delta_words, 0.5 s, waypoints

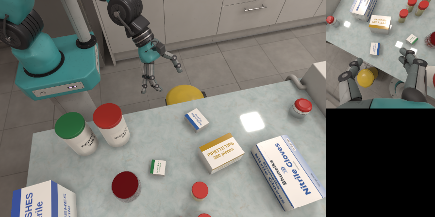R -10 516 448, 46 79 -40, -74 10 -66, 79, tips 0 -48 123, 19 46 124, 0 46 124, -19 84 111. Camera 764, -4 84 54, 100 5 0

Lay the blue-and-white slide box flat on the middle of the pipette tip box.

R right 97 down 177 near 7 cw 9 tipleft 7 open 8t500496499i500504499m500504499r500502498
